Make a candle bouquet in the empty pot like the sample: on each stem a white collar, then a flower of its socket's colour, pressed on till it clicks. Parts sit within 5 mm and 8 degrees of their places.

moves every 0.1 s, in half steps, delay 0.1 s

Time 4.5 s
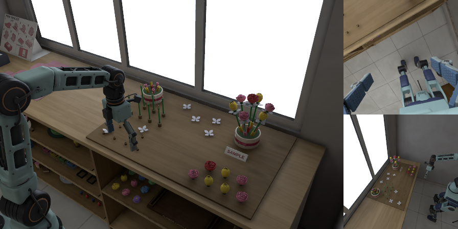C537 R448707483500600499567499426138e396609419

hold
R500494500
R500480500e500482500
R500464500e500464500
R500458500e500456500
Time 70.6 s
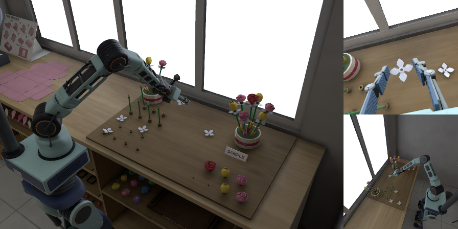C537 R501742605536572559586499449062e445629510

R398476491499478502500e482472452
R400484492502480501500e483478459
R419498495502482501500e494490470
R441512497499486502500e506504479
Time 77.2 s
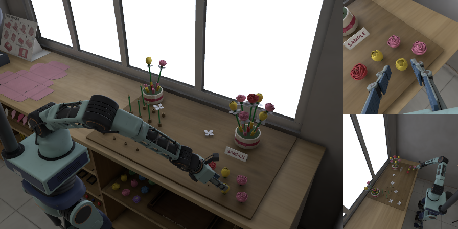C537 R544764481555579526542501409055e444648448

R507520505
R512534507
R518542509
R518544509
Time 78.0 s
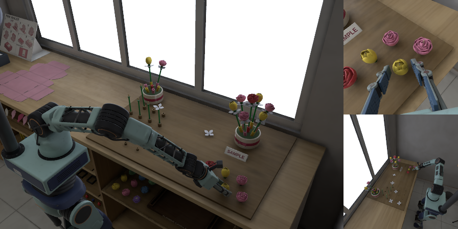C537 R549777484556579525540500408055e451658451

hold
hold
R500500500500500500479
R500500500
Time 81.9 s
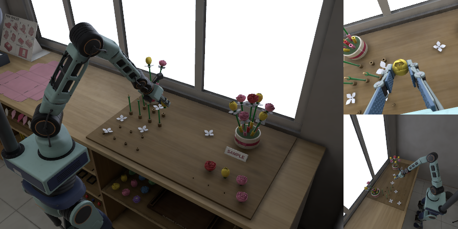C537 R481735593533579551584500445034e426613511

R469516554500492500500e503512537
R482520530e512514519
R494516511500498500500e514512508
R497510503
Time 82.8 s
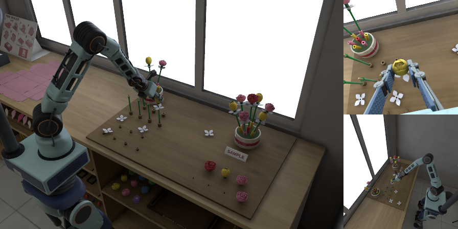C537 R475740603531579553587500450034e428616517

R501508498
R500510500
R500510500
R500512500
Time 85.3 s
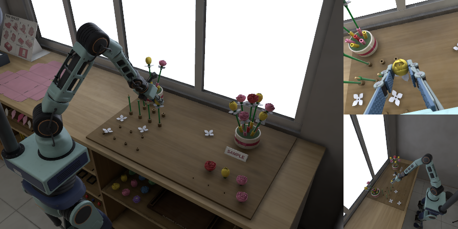C537 R475740603531579553587499450034e427615518

R507440522500500504500
R512440543503500508500
R516444564505500510500
R521448581506500513500
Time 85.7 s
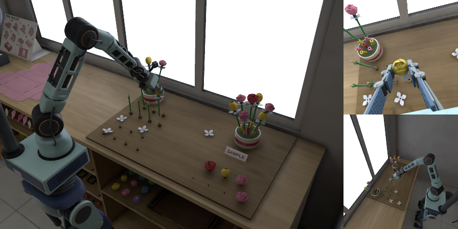C537 R477727610527580553586504450034e420612521

R523456590506500513500
R527464594506498513500
R527470598508500514500
R527478598508500512500
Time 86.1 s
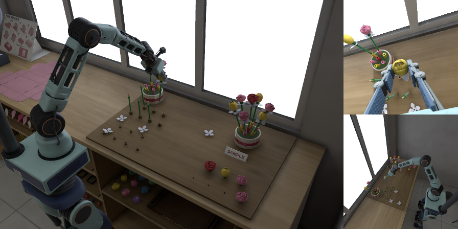C537 R483718630518581556586515451034e424619532

R526484600508500512500
R524494601508500514500
R519502597508500512500
R510516581507500509500
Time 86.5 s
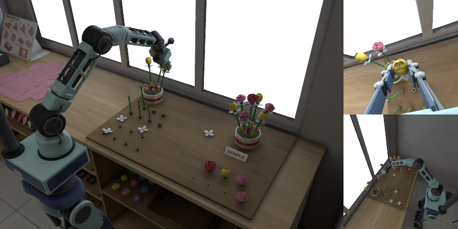C537 R488716652509580559583527452034e431635546

R501524558506502507500
R498524533
R497518514504500501500
R497508503
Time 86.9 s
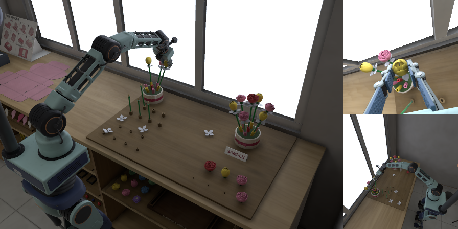C537 R488720663506579561582531452034e433644552

hold
hold
R500500500
hold
R498504499
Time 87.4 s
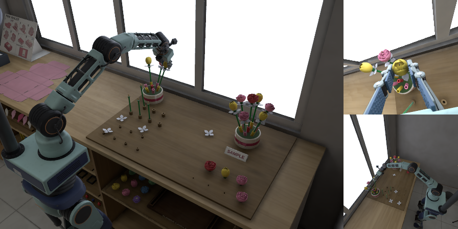C537 R488721663505578562582532452034e433644552

R496506499
R496508500
R497508501
R497510503
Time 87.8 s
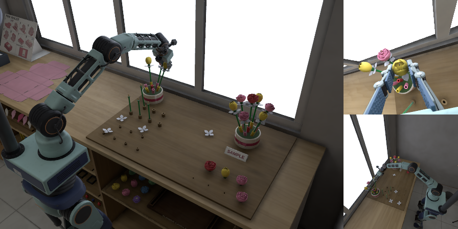C537 R487723663505578562582532452034e433644552

R496510500
R496512500
R497510501
R497510501
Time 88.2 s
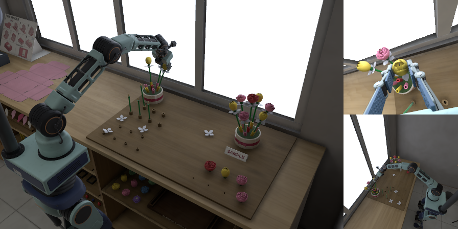C537 R486725664505578562582532452034e433644552

R495510502
R496510500
R496512500
R497510501
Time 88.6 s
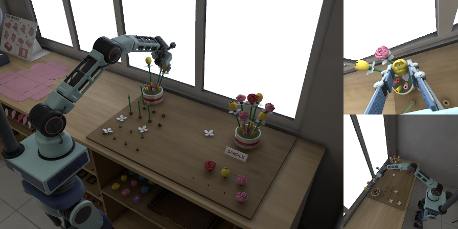C537 R485728664505578562582532452034e434645552

R497510501
R497510501
R496510500
R497506501
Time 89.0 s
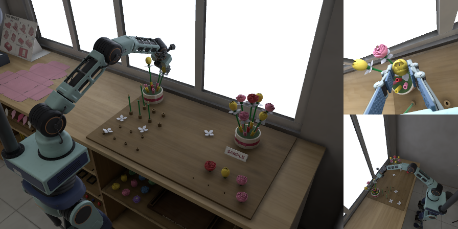C537 R485730664505578562582532452034e434645553

hold
hold
R500502500500500500517
hold
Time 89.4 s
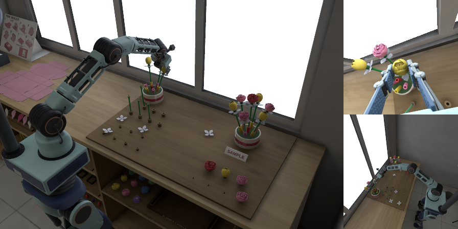C537 R485730664505578562582532452034e434646553

hold
hold
R499498497
R500492494
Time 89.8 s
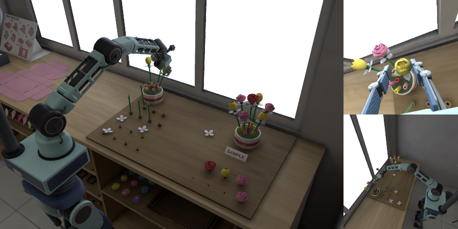C537 R484730664505578562582532452051e434645553

R501482487
R499470480
R494460472498500499500
R477468464494500500500
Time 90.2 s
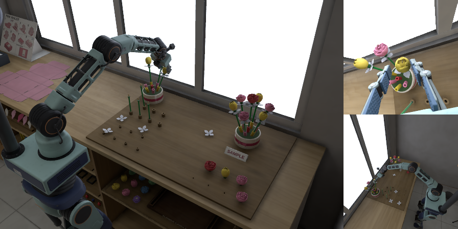C537 R484726661506578562582532452051e432639549

R457480460489500500507
R432500459485500501500
R415518459480500501500
R409532459478500500500
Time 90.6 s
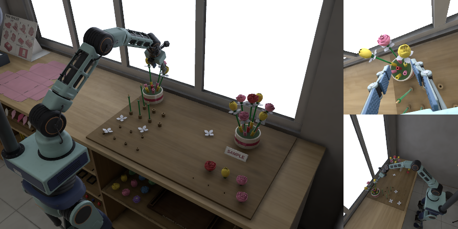C537 R473723652506583555582528450058e423628546

R406540456478500500500
R406544454476500502500
R410548455476500502500
R414554457477500500500
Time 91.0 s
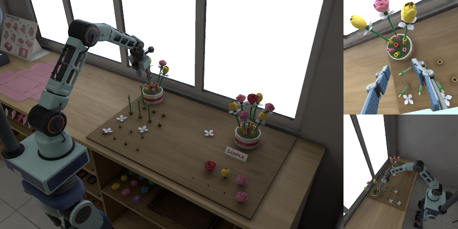C537 R450733640506592539582518445058e410622548

R419558454478500500500
R423564454478500502500
R426570453476500502500
R430576454477500500500
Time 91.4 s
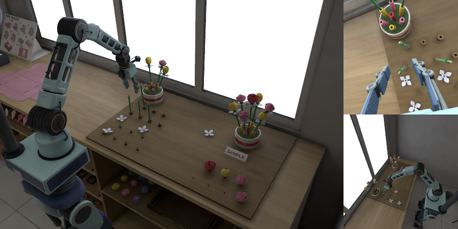C537 R435745631506597525582510443058e401622553

R437576459478502500500
R450578464480502501500
R462576471485500501500
R479556483491498501500
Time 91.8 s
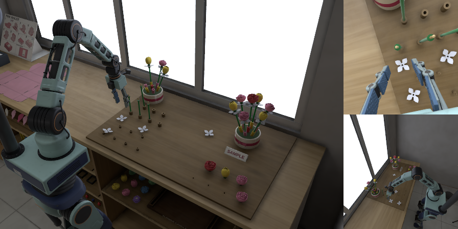C537 R423762622506599510581501441058e395629562

R490536492496500500500
R496516499
hold
hold
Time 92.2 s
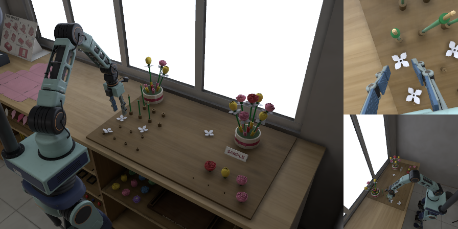C537 R420769621506600507581499442058e394631564

hold
R502508501
R502518501
R502530501
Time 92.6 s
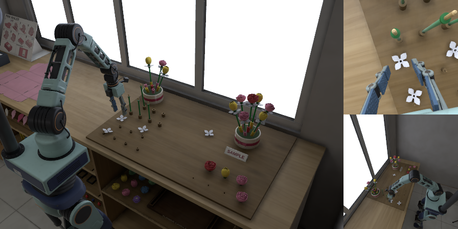C537 R421770621506600507581499442058e395632565

R501538503
R503538503
R501534503
R500526500
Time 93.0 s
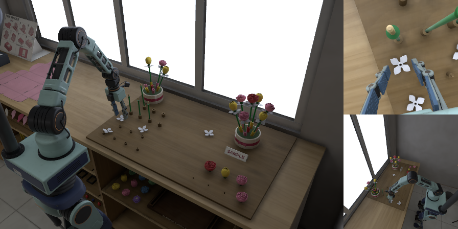C537 R421779621506600507581499442058e396638569

R499516502
hold
hold
R500500500502500501483
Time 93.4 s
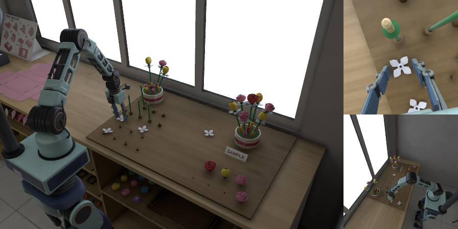C537 R421781621506600507581500442058e397639569

hold
hold
hold
hold
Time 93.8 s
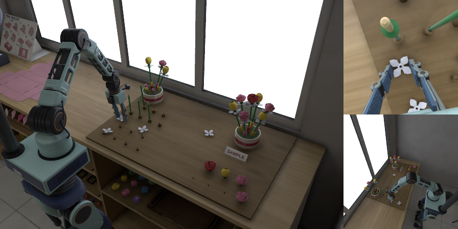C537 R421781621505600508581500442044e397639569

hold
R502490501500500500496
R502478501
R502462501500504500500
R502448501498510499500
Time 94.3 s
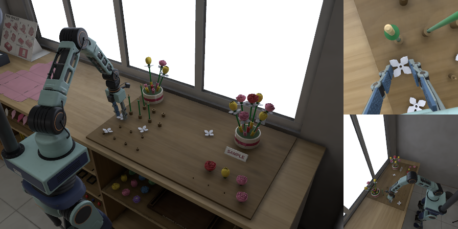C537 R422775622506599508580500440044e397636567

R506436507498518499500
R509430510500528500500
R514428514499534502500
R517428517499536502500
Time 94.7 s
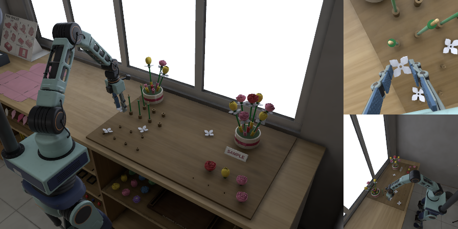C537 R424761624507600507567500426044e392629563

R520430520500538500500
R522430521498538499500
R525434524498536499500
R526442527500536500500e487504506
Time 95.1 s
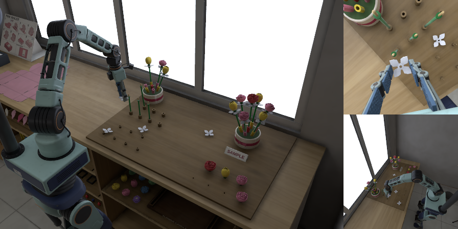C537 R428745628509600503544499410044e389627561

R527462525500530500500
R522486521500522500500
R514506514500514500500
R506514507
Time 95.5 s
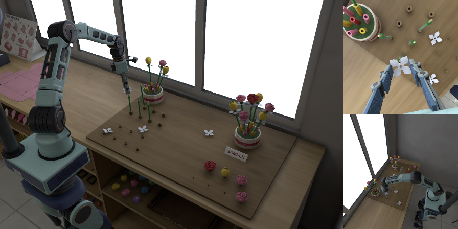C537 R433742633509600501526499403044e389630564

R504510501
hold
R500500500
hold
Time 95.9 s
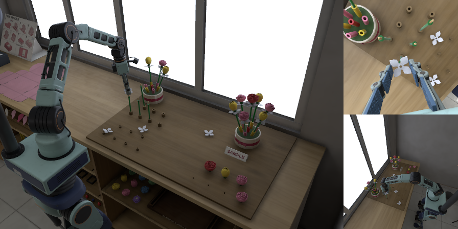C537 R433742633509600502526499403044e389631565

hold
hold
R500502500
R500506500
R500510500
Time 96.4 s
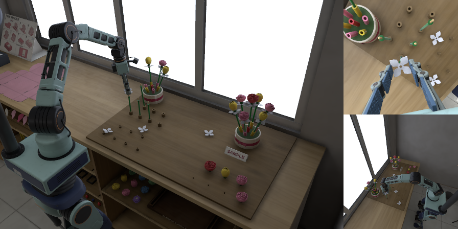C537 R433743633509600502526499404044e389631565

R500512500
R500512500
R500512500
R500512500
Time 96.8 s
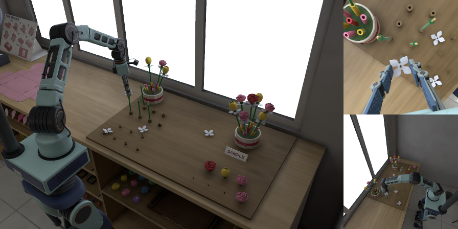C537 R433745633509600502526499404044e389632566

R500512500
R500510500
R500510500
R498512499
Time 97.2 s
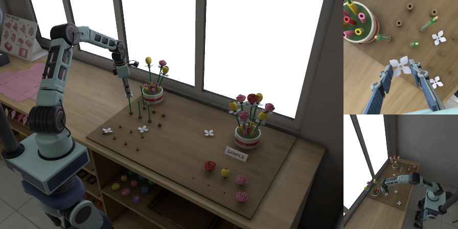C537 R433748633509600502526499404044e389633567

R498512499
R500508500
hold
hold
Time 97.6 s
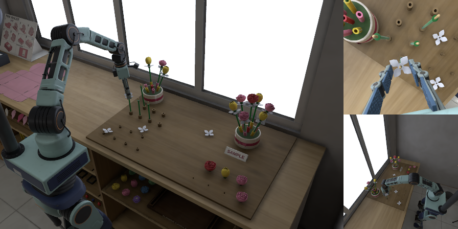C537 R433750633509600502526499404044e389634567

hold
R500500500500500500513
hold
hold
hold
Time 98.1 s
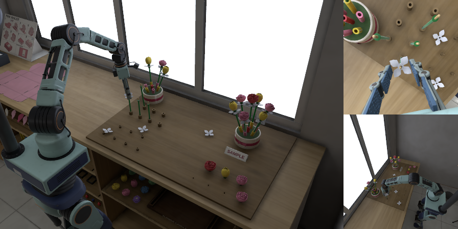C537 R433750633509600502526499404057e390634567

R500494500
R500486500
R501476496
R504466491501500498500
